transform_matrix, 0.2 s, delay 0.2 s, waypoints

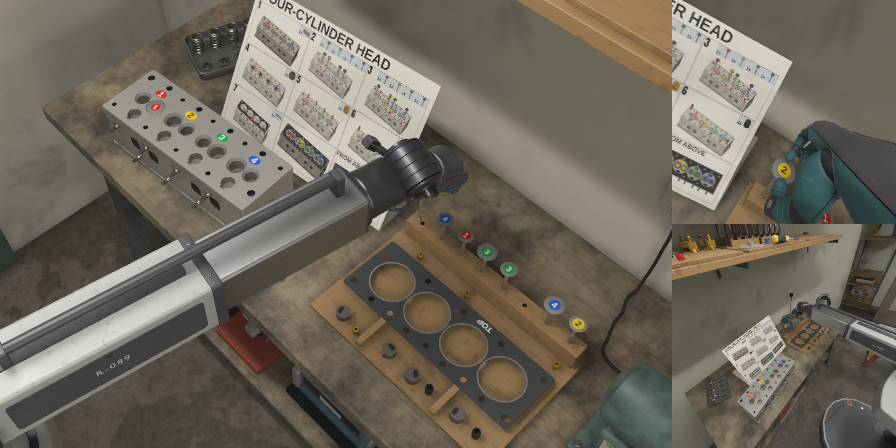R 832 133 157, -5 20 -98, 97 26 1, 8, tips 18 27 104, 18 67 105, 7 32 73, -8 29 67, -17 31 59. Base. Camera 266 -555 1274, 29 51 -81, 87 -50 0
matrix: -0.253 0.966 -0.047 0.832 0.946 0.257 0.200 0.133 0.205 0.006 -0.979 0.157; gripper: 0.008; thumb: 0.018 0.027 0.104; index: 0.018 0.067 0.105; middle: 0.007 0.032 0.073; ring: -0.008 0.029 0.067; little: -0.017 0.031 0.059
base: 0.000 0.000 0.000

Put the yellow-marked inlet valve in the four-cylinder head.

matrix: -0.254 0.966 -0.046 0.786 0.945 0.258 0.203 0.195 0.208 0.008 -0.978 0.182; gripper: 0.000; thumb: 0.017 0.030 0.103; index: 0.019 0.064 0.103; ring: -0.009 0.029 0.065; little: -0.016 0.031 0.060
